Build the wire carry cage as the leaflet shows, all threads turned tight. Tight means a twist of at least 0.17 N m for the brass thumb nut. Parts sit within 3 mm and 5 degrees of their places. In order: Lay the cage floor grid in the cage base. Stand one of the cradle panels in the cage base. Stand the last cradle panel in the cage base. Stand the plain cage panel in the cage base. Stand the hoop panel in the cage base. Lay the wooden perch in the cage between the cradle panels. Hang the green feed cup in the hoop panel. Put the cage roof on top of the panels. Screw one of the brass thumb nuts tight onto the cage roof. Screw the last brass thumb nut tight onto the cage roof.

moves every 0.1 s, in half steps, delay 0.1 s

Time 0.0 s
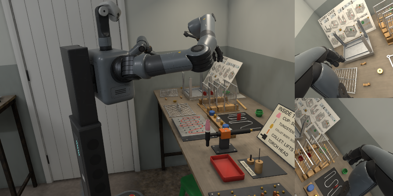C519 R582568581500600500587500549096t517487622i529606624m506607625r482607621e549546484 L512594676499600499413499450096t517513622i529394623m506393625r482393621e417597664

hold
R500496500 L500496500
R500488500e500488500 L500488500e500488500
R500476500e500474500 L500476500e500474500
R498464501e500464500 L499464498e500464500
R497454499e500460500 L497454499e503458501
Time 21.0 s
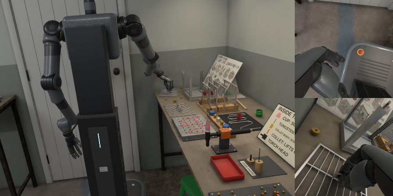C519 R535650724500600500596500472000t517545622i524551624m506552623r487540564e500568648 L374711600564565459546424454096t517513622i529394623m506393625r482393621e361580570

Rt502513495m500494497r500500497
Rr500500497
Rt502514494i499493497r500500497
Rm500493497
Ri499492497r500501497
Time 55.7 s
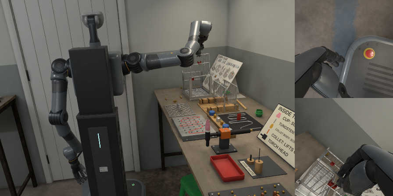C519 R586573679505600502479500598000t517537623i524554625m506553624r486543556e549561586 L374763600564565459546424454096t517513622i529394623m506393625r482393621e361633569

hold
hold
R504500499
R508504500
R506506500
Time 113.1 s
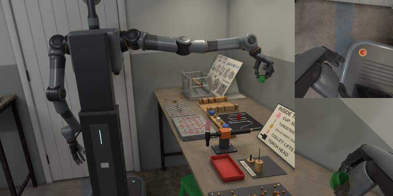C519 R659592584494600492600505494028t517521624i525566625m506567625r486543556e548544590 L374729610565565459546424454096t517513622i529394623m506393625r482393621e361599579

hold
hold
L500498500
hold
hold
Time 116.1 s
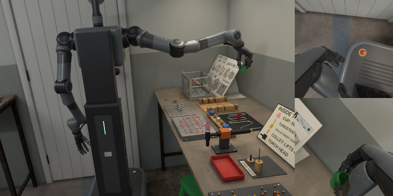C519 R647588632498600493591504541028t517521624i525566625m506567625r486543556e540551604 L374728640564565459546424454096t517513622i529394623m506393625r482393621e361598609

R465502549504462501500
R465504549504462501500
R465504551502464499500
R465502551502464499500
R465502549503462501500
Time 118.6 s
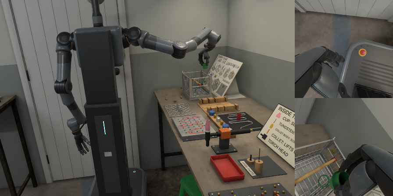C519 R599595698511599502441505581028t517521624i525566625m506567625r486543556e545555623 L374728640565565459546424454096t517513622i529394623m506393625r482393621e361598609

R478542532497476499500
R488544516500488500500
R495530506
hold
R499500498
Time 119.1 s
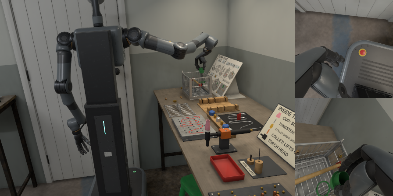C519 R596603703511599502432506573028t517521624i525566625m506567625r486543556e546557627 L374728640565565459546424454096t517513622i529394623m506393625r482393621e361598609

hold
hold
hold
hold
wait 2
R499520498505498494500
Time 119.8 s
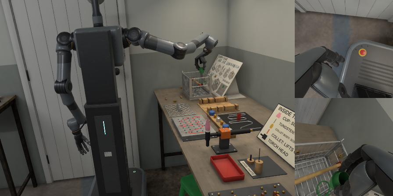C519 R596603703511599502433506574028t517521624i525566625m506567625r486543556e546558627 L374728640565565459546424454096t517513622i529394623m506393625r482393621e361598609

R499540496508498491500
R499548496508498493500
R499546498508498493500
R502546499
R502542499503500497500
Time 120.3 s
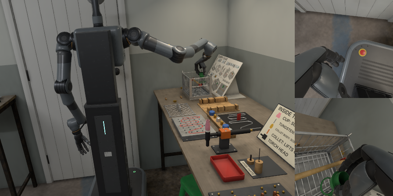C519 R597615702517598508432505573028t517521624i525566625m506567625r486543556e542564625 L374728640565565459546424454096t517513622i529394623m506393625r482393621e361598609

R504534501
R504528501
R503522501
R502520499
R502522499
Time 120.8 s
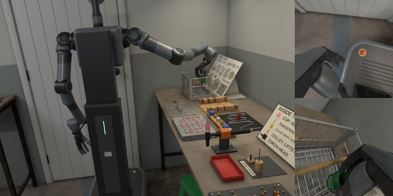C519 R598622703518598509432505573028t517521624i525566625m506567625r486543556e542566626 L374728640565565459546424454096t517513622i529394623m506393625r482393621e361598609

R503522501
hold
R500504500
hold
hold
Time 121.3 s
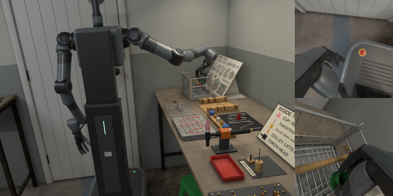C519 R598626703518598509432505573028t516521624i525566625m506567625r486543556e541567628 L374728640565565459546424454096t517513622i529394623m506393625r482393621e361598609

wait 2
Rt500504499i500498499m500497499
R500498500t500501500i500500501m500499500
R500496500t500499500i500501500m500501500
R500492500t500499500i500502500m500502500e505490496
R498470501t500498500i500503500m500503500
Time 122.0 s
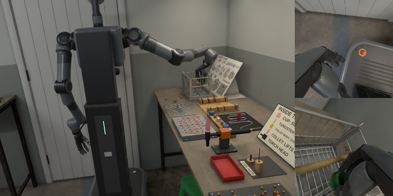C519 R598625703518598509432505573031t516520624i525567625m506568625r486543556e542566627 L374728640565565459546424454096t517513622i529394623m506393625r482393621e361598609

R496444499t500497500i500503500m500503500
R496418499t500493500i501510500m500509500r500499504
R496402499t500496500r500497506
R495396497t500499500r500498507
R492398494498498501500r500499505
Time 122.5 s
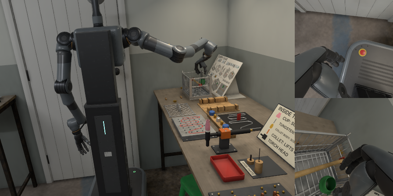C519 R597606703518598510432505573046t516514624i526577625m506577625r487541561e544560622 L374728640565565459546424454096t517513622i529394623m506393625r482393621e361598609

R483408480496494501500r500500504
R469422461497490503500
R456458438495484504500t500501500
R447498422495480504500r500500501e475506439
R445528419495478506500
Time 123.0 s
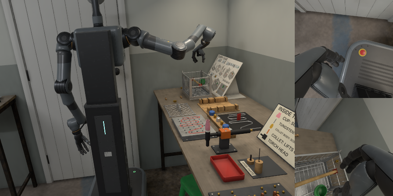C519 R589587692516598508425507566046t516516624i526578625m506578625r487540566e541557612 L374728640565565459546424454096t517513622i529394623m506393625r482393621e361598609

R446544420494478506500
R447550424494478506500
R448552426495478506500
R447554424495478506500
R449552424495480504500
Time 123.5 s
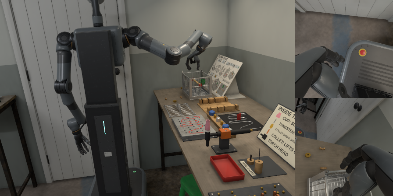C519 R574599671511599506413507549045t516516624i526578625m506578625r487540567e530562597 L374728640565565459546424454096t517513622i529394623m506393625r482393621e361598610

R449550424495480504500
R447550424495478506500
R448550426495478506500
R448550426495480506500e456492459
R450550426495480506500
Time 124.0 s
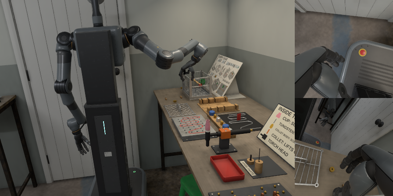C519 R560613650506600504405505530045t516516624i526578625m506578625r487540567e516562584 L374728640565565459546424454096t517513622i529394623m506393625r482393621e361598609

R450550427495480506500
R452552433495480504500
R456554438497482503500
R463556447497486505500
R469558455497488505500
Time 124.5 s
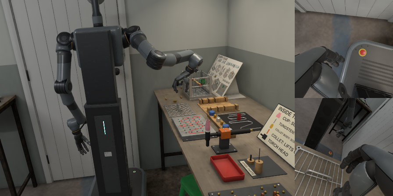C519 R547628632502600501401502513045t516516624i526578625m506578625r487540567e505561577 L374728640565565459546424454096t517513622i529394623m506393625r482393621e361598609

R480556470499492503500
R490548486500496500500
R496528495
hold
R500500500
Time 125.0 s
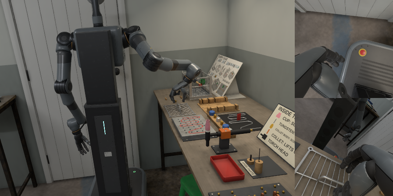C519 R544639626500600501400500508045t516516624i526578625m506578625r487540567e503563577 L374728640565565459546424454096t517513622i529394623m506393625r482393621e361598609

hold
R501504502t500503500i500496500m500496500
R501520502t500505500i499494500m500494500
R499538503498498501500t500505500i499494500m500494500
R499540503t500505500i499494500m500494500
